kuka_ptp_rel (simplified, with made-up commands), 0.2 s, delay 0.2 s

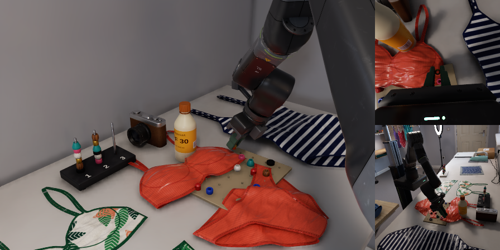R joints 31 62 64 32 33 122, 660 -347 49, 50 3 -87, 7 -100 0, 13. Torso joints 457. Base. Camera 77 274 526, 70 -55 -45, -62 -78 -1

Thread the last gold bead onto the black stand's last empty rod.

PTP_REL {A1 -0.06, A2 -4.03, A3 -0.62, A4 -2.16, A5 4.52, A6 2.13}
GRIP(0.5)
